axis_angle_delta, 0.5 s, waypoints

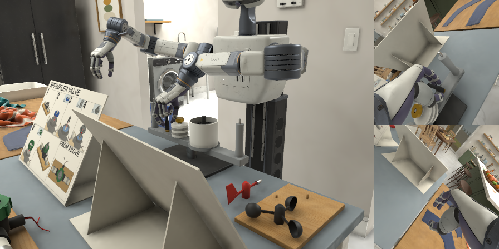R 520 -376 253, 0 0 -100, 98 17 0, 37, tips 15 21 124, 24 73 125, 7 73 125, -10 40 66, -22 39 59. L 480 -12 113, -1 -1 -100, -90 43 0, 22, tips 15 -28 125, 23 -65 125, 6 -65 125, -10 -40 65, -22 -40 57. Camera 1124 820 417, -63 -72 -29, -74 67 -3

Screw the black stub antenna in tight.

right position: 0.0 0.0 0.0; gripper: 3.8; thumb: -0.1 -0.1 0.0; index: 0.1 0.1 0.0; ring: 0.0 0.1 0.0; little: 0.0 0.0 0.0
left position: 0.0 0.0 0.0; rotation: 0.01 0.00 1.00 63.7; gripper: 2.2; thumb: 0.0 0.0 0.0; index: 0.0 0.0 0.0; middle: 0.0 0.1 0.0; ring: 0.0 0.0 0.1; little: 0.1 0.0 0.2
